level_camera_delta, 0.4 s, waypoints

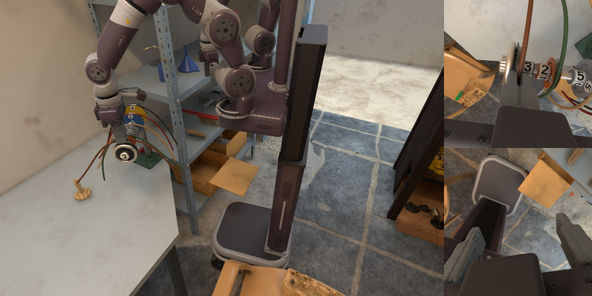R -61 460 1059, 0 100 0, -29 0 96, 94. L -325 473 656, 0 100 0, -13 0 99, 5. Base. Camera 1599, -2 62 78, 100 3 0

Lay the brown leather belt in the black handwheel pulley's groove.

R500500500 L500500500500500500515 B500500500
